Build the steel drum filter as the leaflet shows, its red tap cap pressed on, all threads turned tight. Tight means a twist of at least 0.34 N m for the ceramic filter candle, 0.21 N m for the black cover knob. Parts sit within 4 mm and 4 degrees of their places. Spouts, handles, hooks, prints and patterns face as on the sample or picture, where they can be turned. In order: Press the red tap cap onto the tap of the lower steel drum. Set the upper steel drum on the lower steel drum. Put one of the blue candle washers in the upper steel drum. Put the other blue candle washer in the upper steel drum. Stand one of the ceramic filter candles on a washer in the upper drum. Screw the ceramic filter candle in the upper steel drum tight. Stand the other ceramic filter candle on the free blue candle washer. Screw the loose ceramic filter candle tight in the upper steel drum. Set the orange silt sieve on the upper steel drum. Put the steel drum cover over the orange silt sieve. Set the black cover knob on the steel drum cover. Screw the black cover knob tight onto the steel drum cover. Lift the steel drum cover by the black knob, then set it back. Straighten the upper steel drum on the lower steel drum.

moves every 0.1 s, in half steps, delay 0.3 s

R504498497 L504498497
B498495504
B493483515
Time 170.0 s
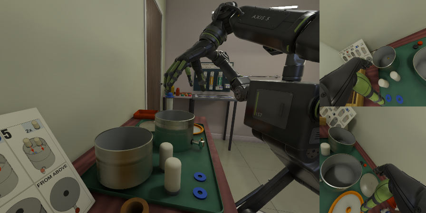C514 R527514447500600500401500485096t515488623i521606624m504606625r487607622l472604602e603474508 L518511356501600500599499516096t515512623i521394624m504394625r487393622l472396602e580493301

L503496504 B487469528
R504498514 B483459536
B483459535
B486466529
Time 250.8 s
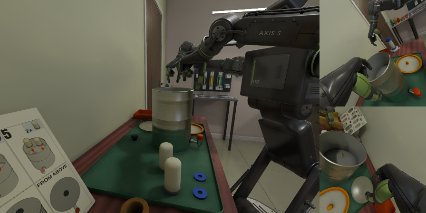C514 R517510463499600501410500456027t515518624i515576625m507544574r490540566l479539559e578481537 L529510386489595528541530414045t515496623i515414620m506456574r490460567l479461560e598483306

L509594448490504490500t500496498i500502500m500500499r500500499e510538494
L507598456490502490500t500490497i501507499m500500497r500500497l500500498e506538498
L505600460490502490500t500499499i500502499m500501500r500499500l501500500e502536502
L505602462490502490500t500495498i501505497m500500499r500499499l500500499e496534506
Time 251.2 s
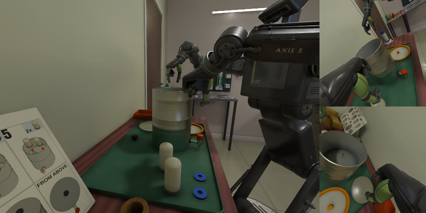C514 R517510462499600501410500456027t515518624i515576625m507544574r490540566l479539559e578481537 L531527371497597522540522411035t515488613i515420611m506456574r490460567l479461560e604489301

L505602466492504492500t501493498i501506498m500500497r500500497l501500497e496536508
L505602466492504492500t500503498i499496500m500500501r500500501l500500501
L505600466490502490500m500500502
L505596468490502492500i499493501r500500502l500500502
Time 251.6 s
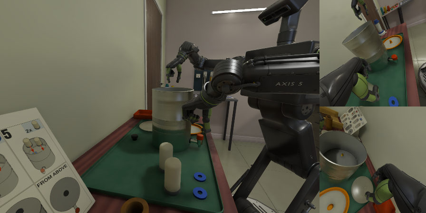C514 R517510463499600501410500456027t515518624i515576625m507544574r490540566l479539559e578481537 L532549362504599515540512409027t515483611i516425610m506457573r490460565l479461559e604497301

L505590470492502492500r500500501
L505570478494502494500e488526518
L504542486496500498500e490512512
L502518494498500500500
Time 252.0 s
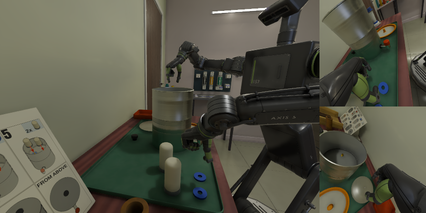C514 R517510462499600501410500456027t515518624i515576625m507544574r490540566l479539559e578481537 L533571355511599509538504408033t515486610i515420611m506456574r490460566l479461560e603506304

L502504498
hold
hold
hold
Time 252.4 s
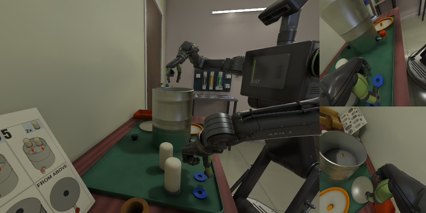C514 R517510462499600501410500456027t515518624i515576625m507544574r490540566l479539559e578481537 L534580352514599506538501407033t515487609i515420611m506456574r490460566l479461559e601510306

hold
L502496498
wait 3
L502512500
L504524500
L504534500
L502534500
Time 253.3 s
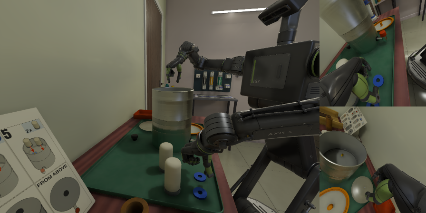C514 R517510463499600501410500456027t515518624i515576625m507544574r490540566l479539559e578481537 L533579352513599506538501407033t515487609i515420611m506456574r490460566l479461559e601510307

L502532500
L504526500
L502514498
L504506500
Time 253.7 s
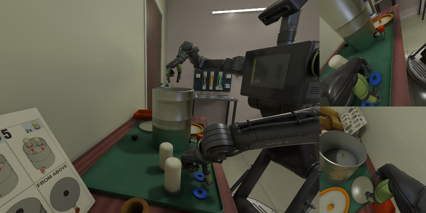C514 R517510462499600501410500456027t515518624i515576625m507544574r490540566l479539559e578481537 L534587352514599506538501407033t515487609i515420611m506456574r490460566l479461559e601514309

L504506500
hold
hold
L504504500
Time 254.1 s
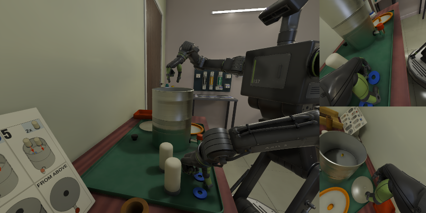C514 R518510463499600501410500456027t515518624i515576625m507544574r490540566l479539559e578481537 L533589352513599506538501407033t516486609i515420611m506456574r490460566l479461559e600515310

hold
L504502500i500499500
Lt500495498i501505497
Lt501488498i502511497
Li502511498
L502498500500500500500t501491499i501508499
Lt500500499i500501499
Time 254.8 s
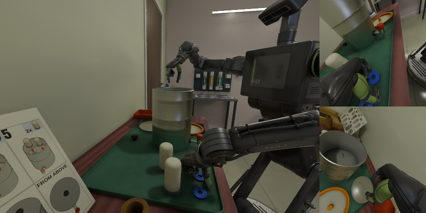C514 R517510462499600501410500456027t515518624i515576625m507544574r490540566l479539559e578481537 L533589352513599506538500407030t516484608i516423609m506456574r490460566l479461559e600515309

Li500503498m500500498r500500498l500500499
Li501504498m500500497r500500497l501500497
Lt500497499i501505499m500500497
Lt500496499m500500497r500500497l501500497
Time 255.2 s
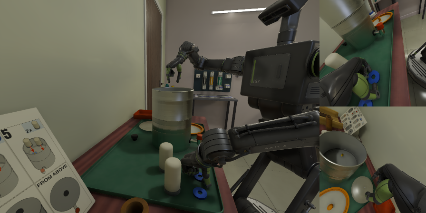C514 R517510463499600501410500456027t515518624i515576625m507544574r490540566l479539559e578481537 L534589352514599506538500407021t516479607i517428608m506456574r490460566l479461559e600515310

Lm500500497r500500497
Lm500500497l500500498
Lm500500497r500500497l500500498
hold
